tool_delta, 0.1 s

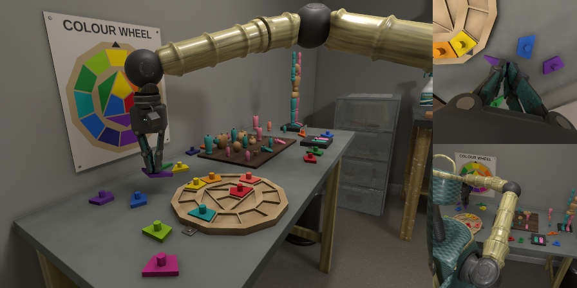R -168 217 610, -1 100 1, -100 -1 -9, 8. Base. Camera 297, -1 27 96, 100 4 0

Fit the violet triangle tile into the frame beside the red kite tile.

R522458494501500469492 B500500500
